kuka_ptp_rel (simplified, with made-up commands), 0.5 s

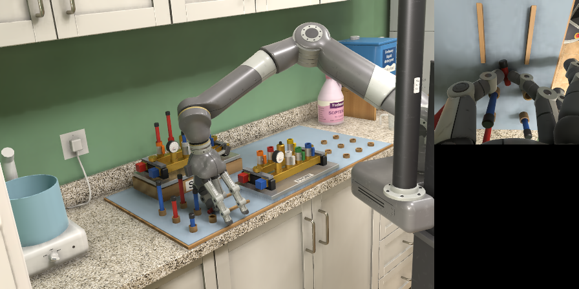R joints -29 56 59 90 -78 85 -128, 313 524 917, 5 -11 -99, -91 -41 0, 5, tips 0 -17 175, 30 104 171, 0 12 177, -30 104 172. Torso joints 751. Camera -887 789 1502, 92 -23 -31, -27 -96 -9

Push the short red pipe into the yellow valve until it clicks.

PTP_REL {A1 -0.77, A2 0.64, A3 -0.09, A4 -1.15, A5 1.53, A6 -0.35, A7 9.72}
GRIP(0.0)
SET_thumb({thumb_x 0.0, thumb_y 1.3, thumb_z -0.2})
SET_index({index_x 0.0, index_y 3.0, index_z -1.1})
SET_ring({ring_x 0.0, ring_y 3.0, ring_z -1.9})
SET_torso({t1 1.5})
